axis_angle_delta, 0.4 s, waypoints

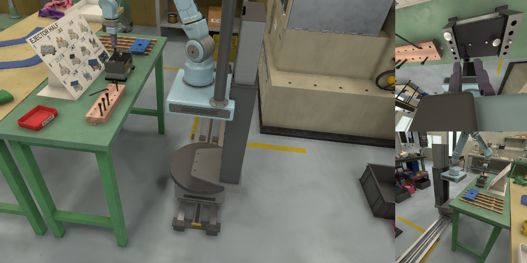R 491 -5 1001, 0 10 -99, 4 -99 -10, 22. Base. Camera -92 1323 1597, 8 -77 -63, -99 -14 4

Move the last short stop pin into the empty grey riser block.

position: -0.4 -2.2 0.7; rotation: -0.05 -0.04 1.00 22.7; gripper: 2.7
base: 0.0 -0.1 0.0
